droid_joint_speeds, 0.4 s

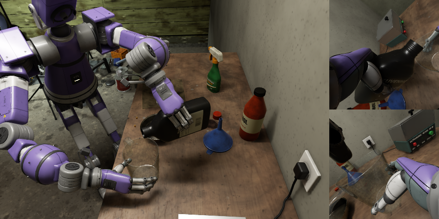R joints 75 29 -52 64 -69 40 -172, 639 -39 60, -14 88 -45, 99 16 0, 96, tips 15 -14 122, 21 109 122, 4 105 125, -13 103 122. L joints 109 18 -63 72 41 -90 20, 672 105 224, 8 37 -93, -96 27 2, 51, tips 15 -12 124, 20 -78 125, 4 -78 126, -13 -78 122. Torso joints 442. Camera 1058 -225 706, -61 45 -65, 63 77 -6

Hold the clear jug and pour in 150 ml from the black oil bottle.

[0.00, 0.00, 0.00, 0.00, 0.00, 0.00, 0.00, 0.05, 0.000, 0.000, 0.000, 0.000, 0.000, 0.000, 0.000, 0.000, 0.000, 0.000, 0.000, 0.000, 0.04, -0.06, -0.14, 0.03, -0.16, -0.09, 0.00, 0.62, 0.000, 0.000, 0.000, 0.000, 0.000, 0.000, 0.000, 0.000, 0.000, 0.000, 0.000, 0.000, 0.000]
